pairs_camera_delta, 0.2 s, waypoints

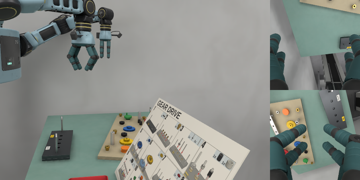R -202 -91 887, -4 99 16, -98 -7 18, 28, tips 19 -22 131, 19 22 131, -19 22 131, -19 -22 131. L -166 -193 1270, -4 98 18, 10 18 -98, 112, tips 19 66 131, 19 -66 131, -19 -66 131, -19 66 131. Base. Camera 424, 3 -98 -17

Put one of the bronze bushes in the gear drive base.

R: position x=-7 y=+10 z=+60 rotation rx=+1.3 ry=-17.9 rz=-3.3 grip=+1 thumb thumb_x=+0 thumb_y=-1 thumb_z=+0 index index_x=+0 index_y=+1 index_z=+0 middle middle_x=+0 middle_y=+1 middle_z=+0 ring ring_x=+0 ring_y=+0 ring_z=+0 | L: position x=+0 y=+0 z=+0 rotation rx=+0.0 ry=+0.0 rz=+0.0
